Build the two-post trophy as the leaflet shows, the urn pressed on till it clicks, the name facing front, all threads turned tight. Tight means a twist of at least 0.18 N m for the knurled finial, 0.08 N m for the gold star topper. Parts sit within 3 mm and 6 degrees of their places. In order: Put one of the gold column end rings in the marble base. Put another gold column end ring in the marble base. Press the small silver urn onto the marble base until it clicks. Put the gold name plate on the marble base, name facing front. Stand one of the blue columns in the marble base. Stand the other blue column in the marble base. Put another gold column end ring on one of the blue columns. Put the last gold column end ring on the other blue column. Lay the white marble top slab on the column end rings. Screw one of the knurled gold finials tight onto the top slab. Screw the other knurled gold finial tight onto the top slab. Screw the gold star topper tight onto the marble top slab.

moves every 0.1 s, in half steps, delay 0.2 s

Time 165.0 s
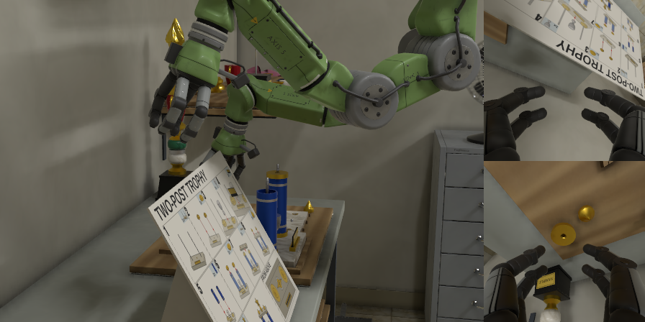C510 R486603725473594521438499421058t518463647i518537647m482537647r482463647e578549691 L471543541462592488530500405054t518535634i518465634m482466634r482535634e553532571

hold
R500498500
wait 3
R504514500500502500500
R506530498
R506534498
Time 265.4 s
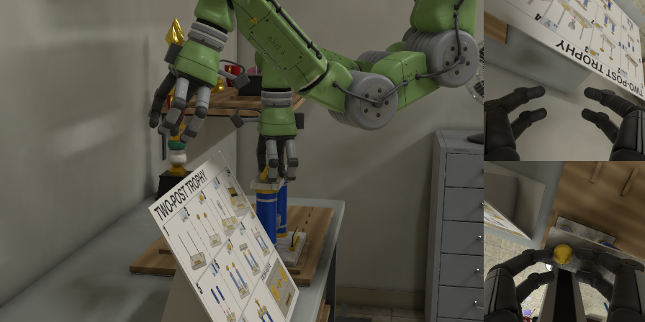C510 R517577609500600499453500588029t519477630i518523630m482523630r482478630e577527656 L471543541462592488530500405054t518535634i518465634m482466634r482535634e552532571

R494498510500426500500
R498498506500458500500
hold
hold
hold
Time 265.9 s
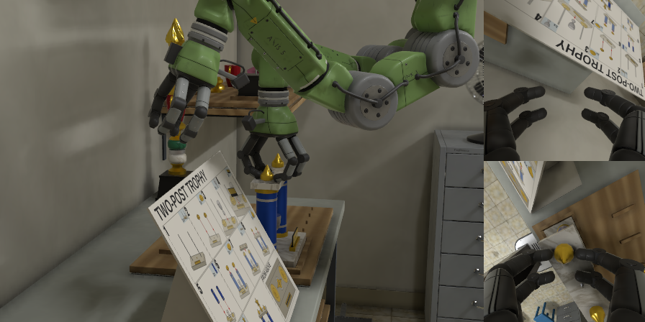C510 R516577611500600500420500560029t519477630i518523630m482523630r482478630e577524657 L471543541462592488530500405054t518535634i518465634m482466634r482535634e552532571

Rt500505500i500495500m500495500r500505500
Rt500511500i500489500m500489500r500511500
Rt500503500i500497500m500496500r500503500
R502500500500506500500t500503497i500494496m500495497r500505497
R504500498500528500500t500509492i500484489m500488491r500511491
R506500496500556500500t500516489i500476483m500480485r500520485
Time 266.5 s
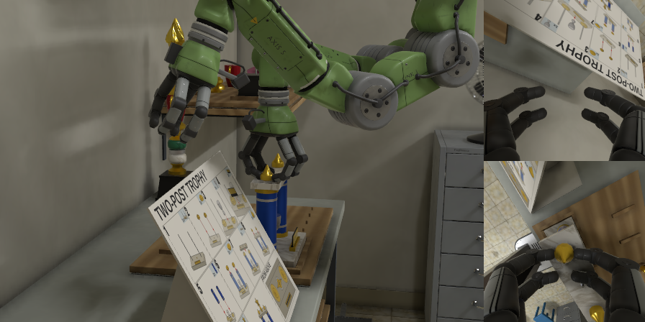C510 R516577611500600500421500561023t519481631i518520631m482516630r482484630e577524657 L471543541461592488530500405054t518535634i518465634m482466634r482535634e552532571

R510498492500584500500t500515491i500477486m500484489r500517489
R510496488500604500500t500518491i500475486m500488495r500512495
R506496484500614500500e496502490 Le498502500
R502496484500614500500
R498498486500614500500t499518490m500488493r500512493
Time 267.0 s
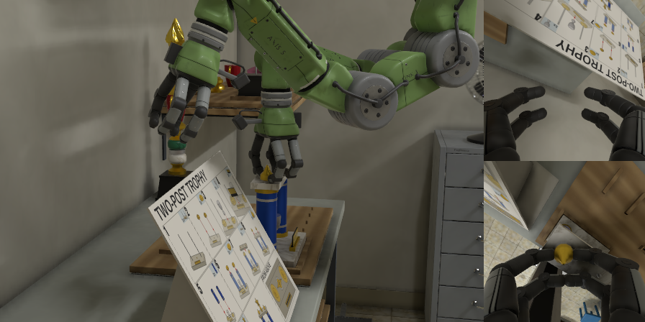C510 R518577608500600500476500597020t519482630i518518629m482506624r482494624e577527655 L471543541462592488530500405054t518535634i518465634m482466634r482535634e552532571

R494498486500616500500
R492498488500616500500t499517490i500476485m500489493r500511493
R490498492500614500500
R488498494500614500500t501516490i500477486m500490493r500509494
R486498498500616500500t501516491i500477487m500491494
